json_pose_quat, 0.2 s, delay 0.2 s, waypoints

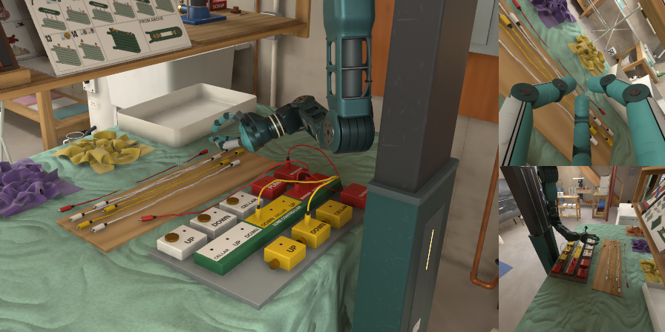R 416 -12 998, 95 14 -28, 22 -93 30, 16, tips 0 -16 153, 14 8 153, -14 8 152. Base. Camera -465 1075 1549, 53 -74 -42, -81 -59 2
{"arm": {"position": [0.416, -0.012, 0.998], "rotation": [0.052, 0.778, 0.182, 0.600], "gripper": 0.016, "thumb": [0.000, -0.016, 0.153], "index": [0.014, 0.008, 0.153], "middle": [-0.014, 0.008, 0.152]}, "base": [0.000, 0.000, 0.000]}

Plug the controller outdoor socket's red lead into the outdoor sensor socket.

{"arm": {"position": [0.431, 0.034, 0.965], "rotation": [-0.102, 0.846, 0.054, 0.520], "index": [0.014, 0.009, 0.153], "middle": [-0.014, 0.008, 0.153]}, "base": [-0.001, 0.000, 0.000]}
